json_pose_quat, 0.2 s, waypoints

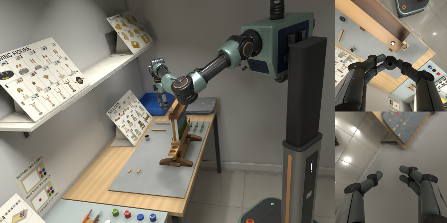R 553 -289 361, 43 -13 -89, 88 -14 45, 36, tips 0 -27 146, 12 26 146, -12 26 146. L 420 471 377, 1 0 -100, -95 30 -1, 21, tips 0 19 145, 12 -19 146, -12 -19 146. Base. Camera -786 1166 992, 78 -46 -42, -56 -81 -15
{"right": {"position": [0.553, -0.289, 0.361], "rotation": [0.196, 0.743, 0.628, 0.124], "gripper": 0.036, "thumb": [0.000, -0.027, 0.146], "index": [0.012, 0.026, 0.146], "middle": [-0.012, 0.026, 0.146]}, "left": {"position": [0.420, 0.471, 0.377], "rotation": [0.004, -0.593, 0.805, -0.004], "gripper": 0.021, "thumb": [0.000, 0.019, 0.145], "index": [0.012, -0.019, 0.146], "middle": [-0.012, -0.019, 0.146]}, "base": [0.000, 0.000, 0.000]}

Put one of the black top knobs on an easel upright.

{"right": {"gripper": 0.037}, "left": {"position": [0.416, 0.453, 0.388], "rotation": [-0.001, -0.560, 0.828, 0.000], "gripper": 0.006, "thumb": [0.000, 0.004, 0.139], "index": [0.012, -0.007, 0.142], "middle": [-0.012, -0.007, 0.142]}}
